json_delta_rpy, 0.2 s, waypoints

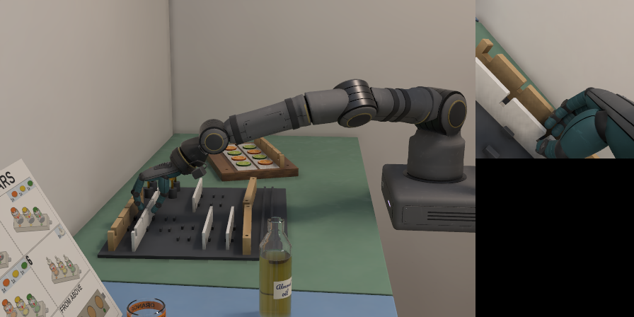R 716 240 891, 24 1 -97, 97 6 24, 16, tips 13 25 105, 18 54 105, 4 53 105. Base. Camera 357 1613 1370, 11 -96 -25, -99 -11 -1

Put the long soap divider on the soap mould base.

{"arm": {"position": {"x": 0.1, "y": 0.0, "z": -16.2}, "thumb": {"thumb_x": 0.1, "thumb_y": -0.3, "thumb_z": 0.1}, "index": {"index_x": 0.0, "index_y": 0.2, "index_z": 0.0}, "middle": {"middle_x": 0.0, "middle_y": -0.1, "middle_z": 0.0}}}
